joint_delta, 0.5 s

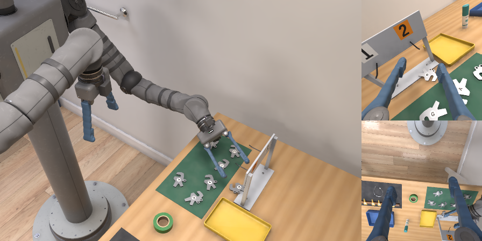R joints 100 37 -79 121 -118 125 -142, 399 -115 292, 0 0 -100, -7 100 0, 124. L joints 33 5 -18 73 -150 44 -71, 778 49 84, 78 -52 -35, -63 -61 -49, 74. Camera 879 -654 965, -28 66 -70, 92 40 1

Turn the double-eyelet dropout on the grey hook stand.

L673502386284523668613500
